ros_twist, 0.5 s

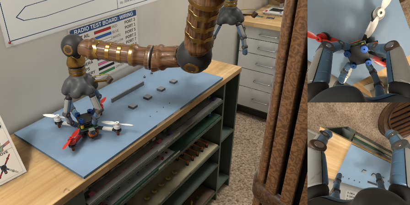R 602 -354 1061, 0 0 -100, 0 100 0, 195, tips 0 -110 179, 109 0 179, 0 109 179, -109 0 179. L 603 379 940, 0 0 -100, -93 -36 0, 80, tips 0 50 179, 50 1 179, 1 -49 179, -50 0 179. Base. Camera -449 736 1598, 73 -47 -49, -55 -83 -3

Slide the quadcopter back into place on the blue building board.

right_twist: {linear: {x: 0.000, y: 0.000, z: 0.000}, angular: {x: 0.00, y: 0.00, z: 0.00}}
right_gripper: {position: 0.195}
right_thumb: {thumb_x: 0.000, thumb_y: 0.000, thumb_z: 0.000}
right_index: {index_x: 0.000, index_y: 0.000, index_z: 0.000}
right_middle: {middle_x: 0.000, middle_y: 0.000, middle_z: 0.000}
right_ring: {ring_x: 0.000, ring_y: 0.000, ring_z: 0.000}
left_twist: {linear: {x: 0.001, y: -0.004, z: 0.000}, angular: {x: 0.01, y: 0.00, z: -0.14}}
left_gripper: {position: 0.089}
left_thumb: {thumb_x: 0.000, thumb_y: 0.009, thumb_z: 0.000}
left_index: {index_x: 0.013, index_y: 0.001, index_z: 0.000}
left_middle: {middle_x: -0.001, middle_y: -0.011, middle_z: 0.000}
left_ring: {ring_x: -0.009, ring_y: 0.000, ring_z: 0.000}
cmd_vel: {linear: {x: 0.000, y: 0.000}, angular: {z: 0.000}}
